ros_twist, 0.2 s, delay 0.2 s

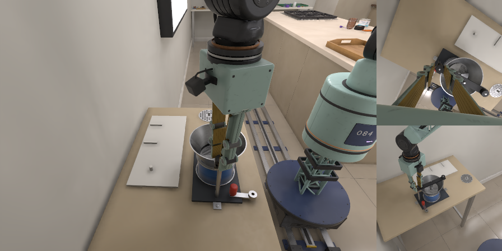R 478 -661 186, 0 0 -100, -93 -36 0, 34. Camera 810 -715 527, -80 -6 -60, -6 100 -2

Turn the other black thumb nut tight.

twist: {linear: {x: 0.000, y: 0.000, z: 0.000}, angular: {x: 0.00, y: 0.00, z: 0.04}}
gripper: {position: 0.014}
